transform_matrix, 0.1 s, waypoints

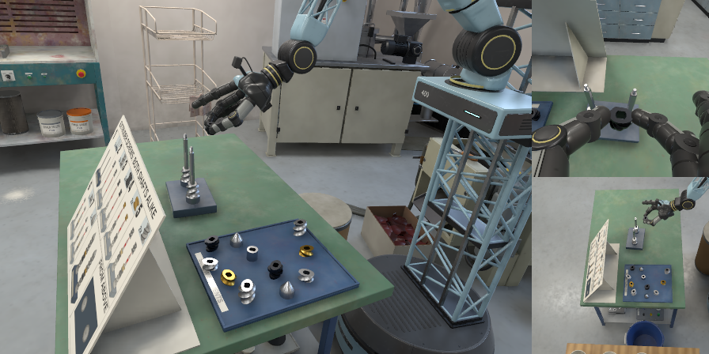R 839 14 210, 79 13 -60, 16 -99 0, 24, tips 0 -24 175, 30 99 175, 0 23 177, -30 95 177. Camera 948 927 532, -24 -86 -46, -97 24 6
matrix: 0.588 0.159 0.793 0.839 0.098 -0.987 0.126 0.014 0.803 0.004 -0.596 0.210; gripper: 0.024; thumb: 0.000 -0.024 0.175; index: 0.030 0.099 0.175; middle: 0.000 0.023 0.177; ring: -0.030 0.095 0.177

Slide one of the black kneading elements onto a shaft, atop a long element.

matrix: 0.584 0.198 0.787 0.856 0.111 -0.980 0.163 -0.010 0.804 -0.008 -0.594 0.214; gripper: 0.009; thumb: 0.000 -0.011 0.170; middle: 0.000 0.002 0.169; ring: -0.030 0.094 0.177
